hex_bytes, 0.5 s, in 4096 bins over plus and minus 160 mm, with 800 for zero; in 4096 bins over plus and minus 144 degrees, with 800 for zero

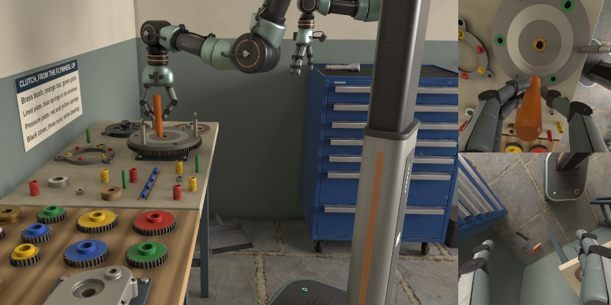R 283 228 1652, 0 100 0, -54 0 -84, 126, tips 0 -75 146, 12 74 147, -12 74 147. L -206 311 1245, -3 100 0, 100 3 2, 14, tips 0 16 145, 12 -15 146, -12 -16 147. Base. Camera 455, 0 32 95, 100 -1 0

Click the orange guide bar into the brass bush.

7FD7FA804800800800000800800800800800800800800800A537C682B805800825FFB8008628368007AC8228007B281E800800800
